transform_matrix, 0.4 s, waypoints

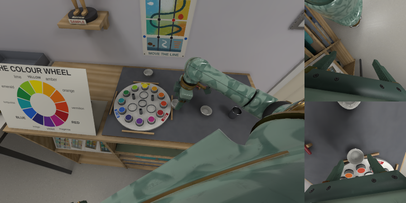R 381 -336 880, 11 15 -98, -81 59 0, 70. L 223 275 705, 10 -2 -99, -16 99 -4, 110. Base. Head -30 55. Camera 108 -36 1427, 50 -29 -82, -50 -87 0
right matrix: -0.581 -0.807 0.106 0.381 -0.793 0.591 0.148 -0.336 -0.182 0.002 -0.983 0.880; gripper: 0.070
left matrix: -0.982 -0.162 0.100 0.223 -0.164 0.986 -0.020 0.275 -0.095 -0.036 -0.995 0.705; gripper: 0.110
base: 0.000 0.000 0.000
head: -0.525 0.961

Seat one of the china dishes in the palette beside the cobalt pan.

right matrix: -0.581 -0.807 0.105 0.380 -0.793 0.590 0.149 -0.335 -0.182 0.003 -0.983 0.857
head: -0.523 0.961
